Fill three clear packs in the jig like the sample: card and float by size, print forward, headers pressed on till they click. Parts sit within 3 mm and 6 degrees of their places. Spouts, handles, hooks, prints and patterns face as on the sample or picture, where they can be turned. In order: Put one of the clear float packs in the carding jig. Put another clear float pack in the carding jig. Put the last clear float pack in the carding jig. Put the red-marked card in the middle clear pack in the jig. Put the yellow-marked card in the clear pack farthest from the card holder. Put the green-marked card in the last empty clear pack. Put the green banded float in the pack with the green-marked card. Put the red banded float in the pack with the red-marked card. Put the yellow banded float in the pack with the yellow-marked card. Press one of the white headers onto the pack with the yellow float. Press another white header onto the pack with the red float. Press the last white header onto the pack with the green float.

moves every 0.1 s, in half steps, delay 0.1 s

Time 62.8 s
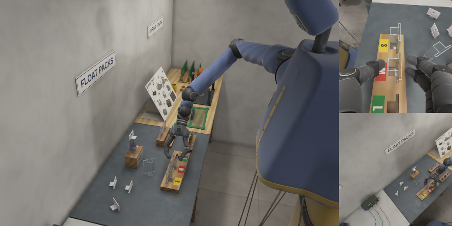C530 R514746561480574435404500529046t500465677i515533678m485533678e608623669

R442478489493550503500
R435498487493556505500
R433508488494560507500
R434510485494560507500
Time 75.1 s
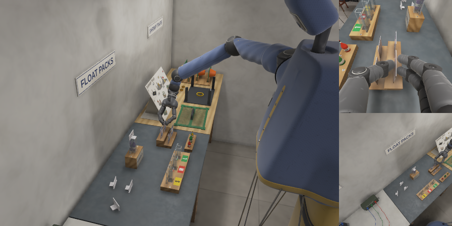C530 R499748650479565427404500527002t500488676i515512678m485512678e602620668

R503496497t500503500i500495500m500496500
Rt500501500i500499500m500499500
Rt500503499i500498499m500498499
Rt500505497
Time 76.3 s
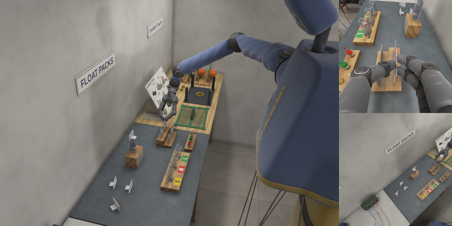C530 R500735648479563426404500528000t500490676i515510678m485510678e611613670

R509424421477500507500
R510440406471500507500e538512504
R511454399469500508500
R509458393470500510500
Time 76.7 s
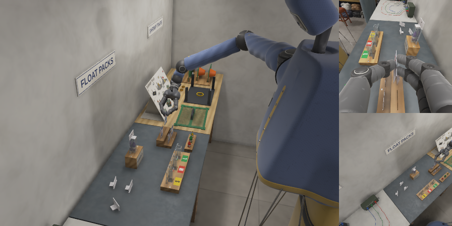C530 R502720631476549416404500528000t500490676i515510678m485510678e622613672

R512468390473500509500
R513476387477500507500
R512490385485500506500
R511504382e506522498
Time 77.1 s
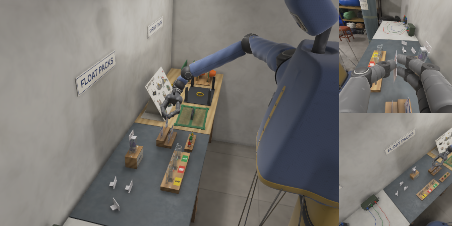C530 R504714608474534409404500528000t500490676i515510678m485510678e628619672

R510518384501500502500e490514497
R510530386506500500500
R511538388512502497500
R511542392516502496500
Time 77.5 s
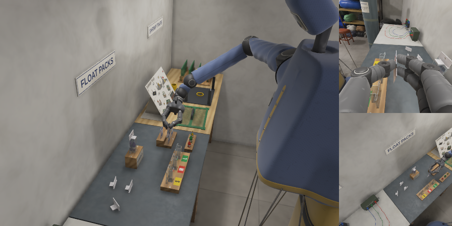C530 R506717588474534410404499527000t500490676i515510678m485510678e627621671

R509538399516502498500
R509534410514500497500e466512496
R507524432510500498500
R504512457508500499500
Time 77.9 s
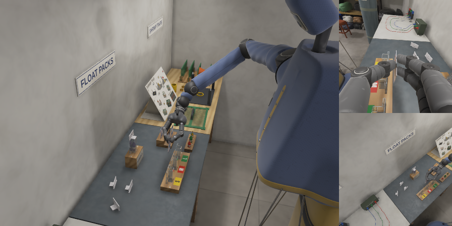C530 R508727565474545414404498528000t500490676i515510678m485510678e620625670

R503504480
hold
R503498497
hold
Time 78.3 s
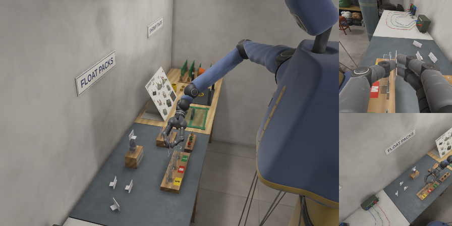C530 R509728562474547416404498528000t500490676i515510678m485510678e619625670

hold
R508500493500502500500
R515502490500504500500
R522502489500504500500
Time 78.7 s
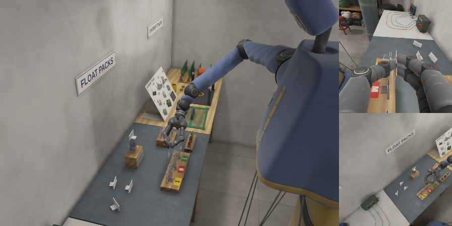C530 R509728561474547416404498528000t500490676i515510678m485510678e620626670

R520502490500504500500
R512508493
R505510496
R498506501
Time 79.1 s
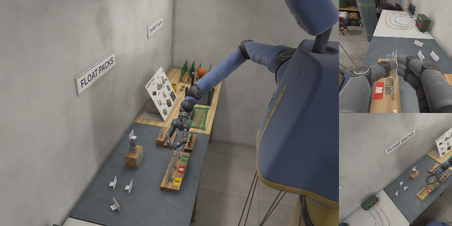C530 R512730560472547416405498531000t500490676i515510678m485510678e623626670

R497500503
R501498508504500500500
R506498515508500499500
R509498516512500497500
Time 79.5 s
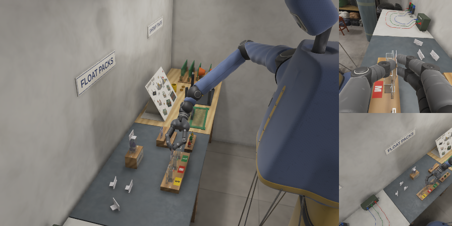C530 R512731561472548417405498531000t500490676i515510678m485510678e622626670

R507500512511500496500
R503502501513500495500
R499506492514500497500
R498508490510500498500
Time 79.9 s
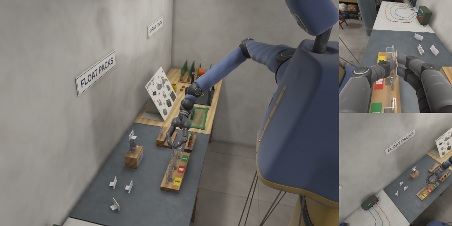C530 R513732564473555421405497531000t500490676i515510678m485510678e623624671

R500510494506500498500
R502518495506498498500
R501526493508498499500
R498530490508498499500e475504497
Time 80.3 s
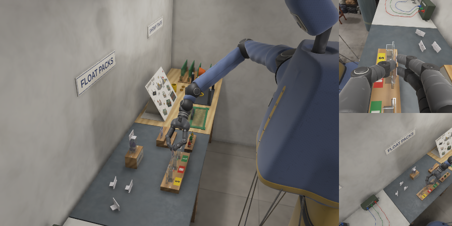C530 R513735563474560424405497530000t500490676i515510678m485510678e621625670

R498528490508498499500
R499520492
R501512493504500499500
hold
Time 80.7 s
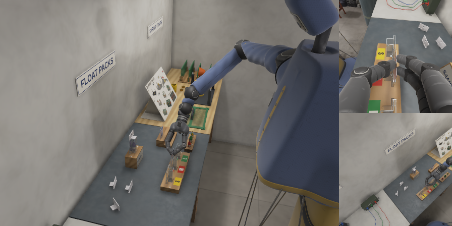C530 R512741562476563427404496529000t500490676i515510678m485510678e616626669

R501498497502500499500
hold
hold
Rt500503499i500497499m500497499
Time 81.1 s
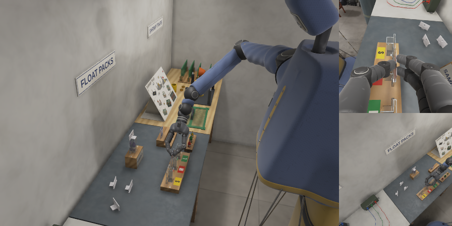C530 R512742562476564427404497529000t500490676i515510678m485510678e615626669

Rt500501500i500499500m500499500
Rt500499500i500501500m500501500
R503498497t500498500i500502500m500502500
Rt500497500i500504500m500504500
Rt500496500i500505500m500505500
Rt500494500i500505500m500505500
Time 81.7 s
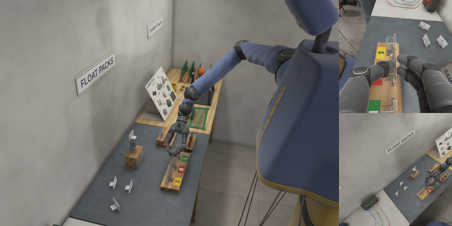C530 R512742562476564427404497529003t500488677i515513678m485513678e615626669

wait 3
Rt500499500
hold
hold
R501486497
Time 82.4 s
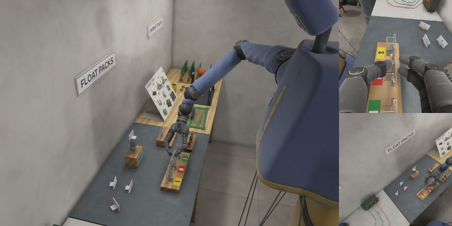C530 R512742562476564427404497529013t500482677i515517678m485517678e615626669

R501474504
R501472530
R502478559
R502488585
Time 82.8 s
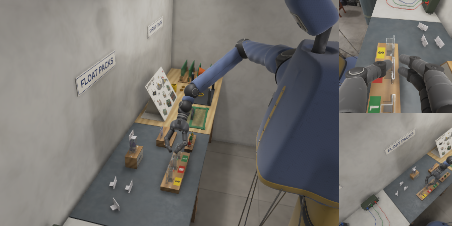C530 R512738566476565428404497529013t500482677i515517678m485517678e618625670

R503498598
R501504605e517484504
R501504605499498498500e510482503
R500504603
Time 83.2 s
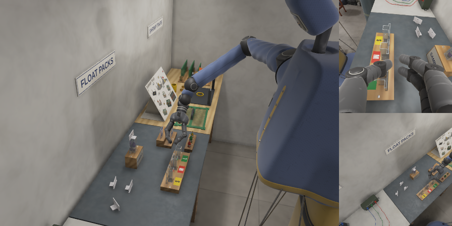C530 R512738590477564427404497528013t500482677i515517678m485517678e625620671

R503504604
R502504603502500499500
R502504603
R501504601e486496501
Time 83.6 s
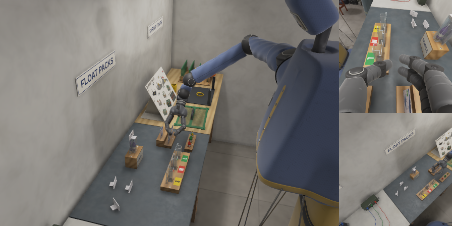C530 R512740610477564427404498528013t500482677i515517678m485517678e627619672

R502504603501500497500e478494500
R501502601e472498500
R501504601e467498498
R502506592
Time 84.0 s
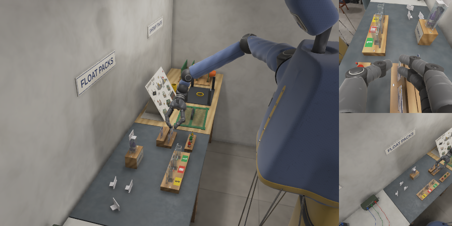C530 R512741632478564427404499528013t500482677i515517678m485517678e624617672

R503510578502498499500
R501516547
R501520519
R501512502
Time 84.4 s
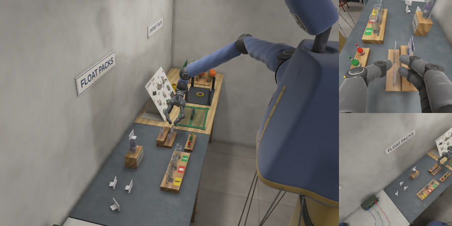C530 R512744647478564427404499527013t500482677i515517678m485517678e619618671

R500502496
hold
hold
R501506497
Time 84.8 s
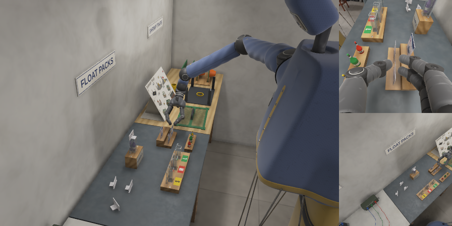C530 R512746647479565427404499527013t500482677i515517678m485517678e617619671

R501516497499502498500
R500532496
R501542497
R501536497
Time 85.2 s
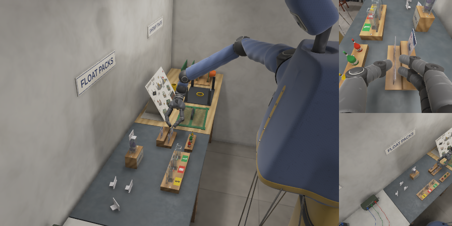C530 R512751647479565427404500528013t500482677i515517678m485517678e616621670

R501524497
R503510497
hold
hold
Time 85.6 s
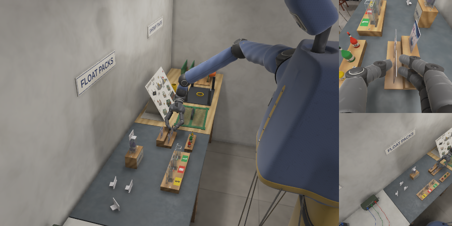C530 R512756647479564427404500528013t500482677i515517678m485517678e613624669

Rt500504500i500496500m500496500
Rt500505500i500495500m500495500
Rt500505500i500495500
Rt500505500i500495500m500495500
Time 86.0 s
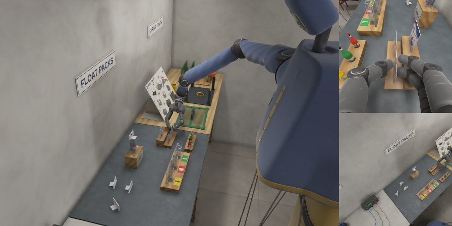C530 R512756647478565427404500528004t500486677i515513678m485513678e613624669

Rt500505500i500495500m500495500
Rt500505500i500495500m500495500
Rt500502499i500498499m500499499
Rt500504498i500497498m500497498
hold
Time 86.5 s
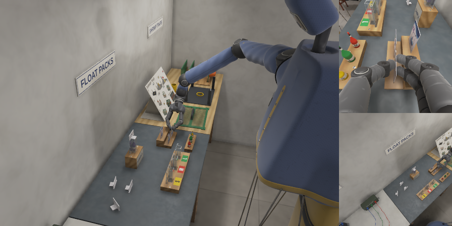C530 R512756647478565427404500528000t500489677i515509678m485510678e613624669

Rt500505498i500496499m500496499
Ri500496499
R501494497
R501482497
R503470490
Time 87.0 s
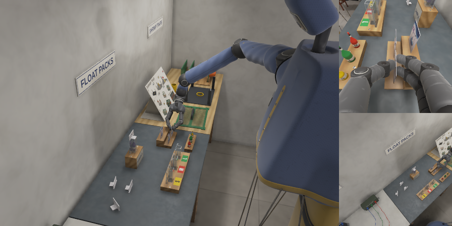C530 R512756647478565427404500528000t500490676i515509678m485509678e613624669

R506454467
R510446440498500501500e532480509
R516444416494500502500e540480508
R519446402493500503500
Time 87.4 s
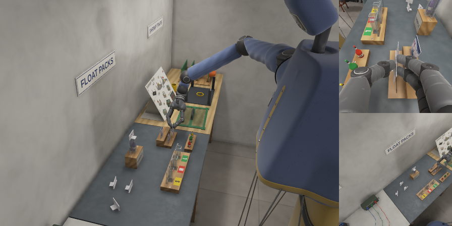C530 R514745636478564426404500528000t500490676i515509678m485509678e622619671

R519450398494500502500
R519452396494498502500
R519452396493498503500
R518452394493500503500
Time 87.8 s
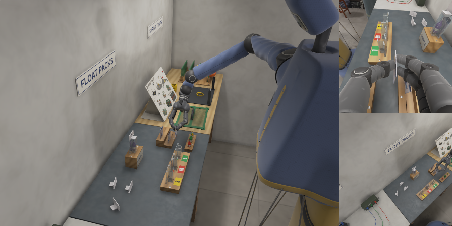C530 R517736618477561424404499528000t500490676i515509678m485509678e630617672

R515456393492500501500
R508458391493500503500e507494501
R499468389493500503500e494500500
R490476388493500503500
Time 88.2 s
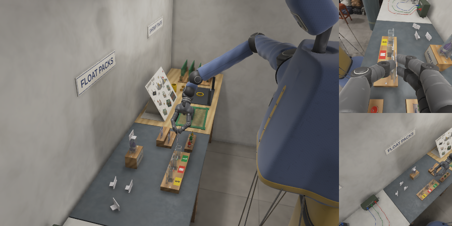C530 R520728595476557422404499528000t500490676i515509678m485509678e636616672

R482486389493500503500
R473494388493500503500
R465500391494500502500
R463504392494500502500e434532492
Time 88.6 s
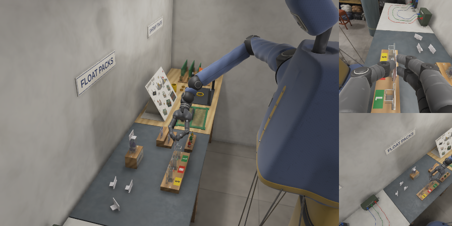C530 R514726569476553419404499528000t500490676i515509678m485509678e626621671

R461504393494500502500e434532490
R462506394493500505500e432538486
R466508397495502504500e436538485
R468506409495502504500
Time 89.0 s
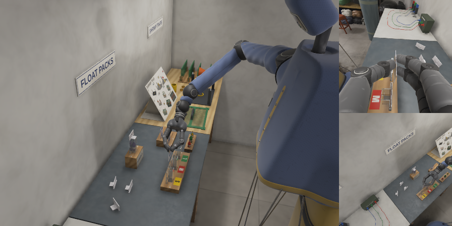C530 R507727550475549417404498527000t500490676i515509678m485509678e615627669

R478502434
R487500458
R494498481
R499498492498500501500
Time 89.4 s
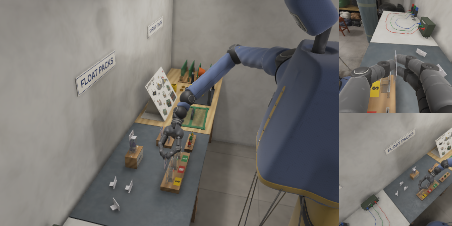C530 R503728537474548416404498528000t500490676i515509678m485509678e605633666

hold
hold
R509500494500502500500
R516502491502504499500
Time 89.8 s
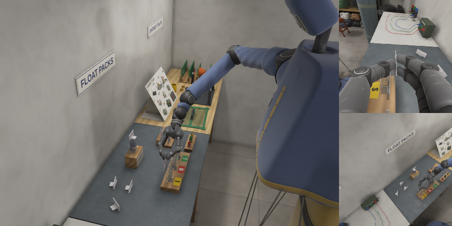C530 R503728537474547415404498528000t500490676i515509678m485509678e605633666

R520504490502506499500
R518506491
R513508495499502498500
R504508499
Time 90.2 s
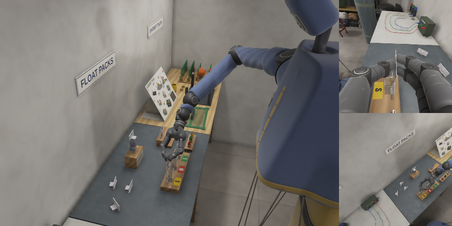C530 R506730536472547417405499531000t500490676i515509678m485509678e608634666

R498506501
R496502501
R501498508504500500500
R506498515508500499500
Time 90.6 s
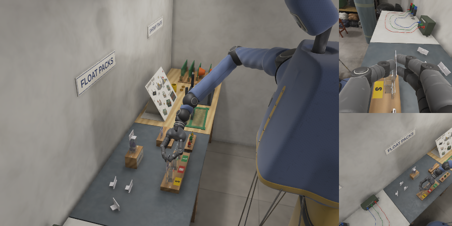C530 R506731537472547417405499531000t500490676i515509678m485509678e607635666

R507498517510500498500
R507500512512500497500
R503504501514500497500e490484502
R501506491513500495500
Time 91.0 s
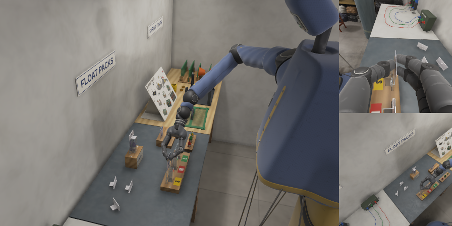C530 R507732540473554420405498531000t500490676i515509678m485509678e609632667

R498506490509500496500
R501512493506500498500
R502518495506500500500
R501526493508498499500
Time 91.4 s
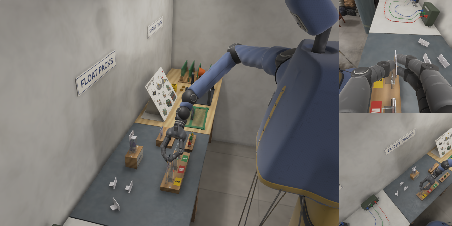C530 R507734539474559424405498531000t500490676i515509678m485509678e605631666

R500530489507498497500
R498530490507498497500
R499522492506498500500
R500512494504500500500
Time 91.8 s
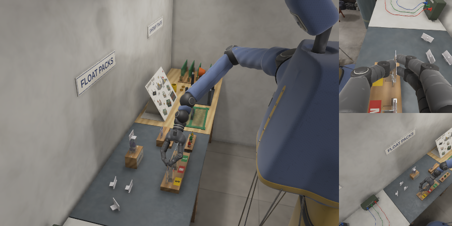C530 R506741538476563426404498530000t500490676i515509678m485509678e601634665

R503504497
R502498499502500499500
hold
hold
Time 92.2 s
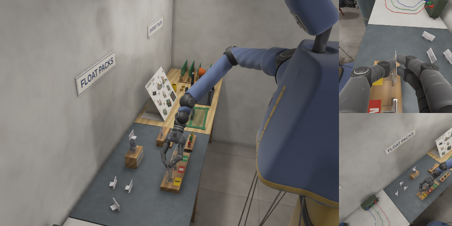C530 R506742538476564427404497529000t500490676i515509678m485509678e600635664

Rt500504499i500497499
Rt500501500i500499500m500499500
R503498497t500499500i500501500m500501500
Rt500498500i500502500m500502500
Rt500497500i500504500m500504500
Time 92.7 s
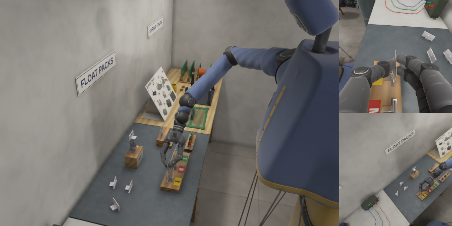C530 R506742538476565428404497529000t500488677i515510679m485510678e600634664

Rt500496500i500505500m500505500
Rt500494500i500506500m500506500
hold
hold
